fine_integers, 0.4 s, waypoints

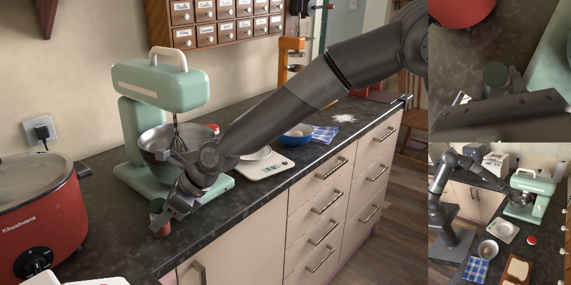R 724 297 39, 59 28 -76, 43 -90 0, 43. Camera 275 722 510, 50 -75 -43, -84 -54 -4
72351,29651,3884,-27407,-6126,-10222,4312

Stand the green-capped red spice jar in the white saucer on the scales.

67337,27060,10664,-27444,-6125,-10062,3939
